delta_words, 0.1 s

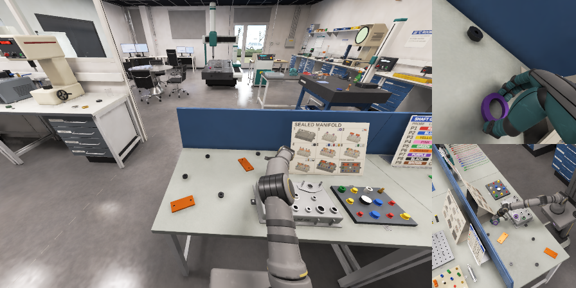R 360 626 627, 0 100 0, 39 0 92, 43, tips 13 8 104, 20 65 105, 5 64 105. Base. Camera 638, 0 59 81, 100 0 0

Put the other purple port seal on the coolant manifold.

R up 4 near 1 tipaway 0 close 18t501521497i499491499m500493498 B500500500
